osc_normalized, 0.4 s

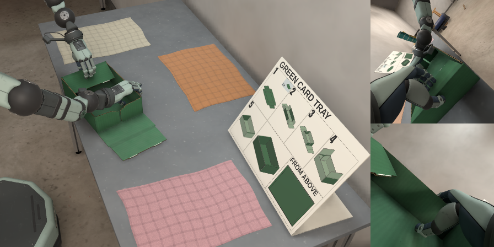R 623 -65 34, 47 34 -81, 79 24 56, 54, tips 15 4 104, 18 88 105, 4 53 101, -11 61 102. L 487 60 69, 6 -12 -99, -29 95 -13, 34, tips 13 -15 104, 18 -61 103, 4 -61 103, -10 -57 101. Base. Camera 413 -1219 982, 25 69 -68, 95 -32 2

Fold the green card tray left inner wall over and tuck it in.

[0.016, 0.001, -0.021, 0.000, 0.000, 0.000, -0.53, 0.000, 0.000, 0.000, 0.000, 0.000, 0.000, 0.000, 0.000, 0.000, 0.000, 0.000, 0.000, 0.017, -0.001, -0.047, 0.045, 0.017, -0.010, 0.22, 0.000, 0.016, -0.001, 0.000, -0.019, 0.003, 0.001, 0.006, -0.001, -0.001, -0.041, 0.000, 0.000, 0.000, 0.000]
